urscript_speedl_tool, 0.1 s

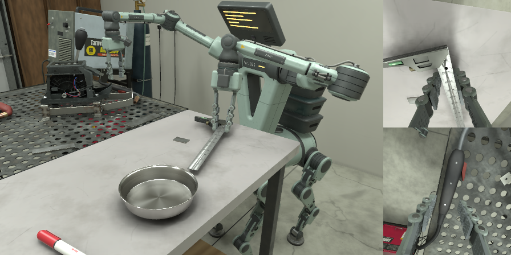R -335 325 1368, 0 100 0, -64 0 -77, 45. L 95 364 881, -9 97 -23, 93 0 -36, 25. Camera 400, 0 39 92, 100 -1 0

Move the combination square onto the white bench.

speedl(in_tool([0.000, 0.000, 0.000, 0.00, 0.00, 0.00]), a=5) # right
rq_move(155) # right
speedl(in_tool([0.003, -0.006, 0.030, 0.00, 0.00, 0.00]), a=5) # left
rq_move(255) # left
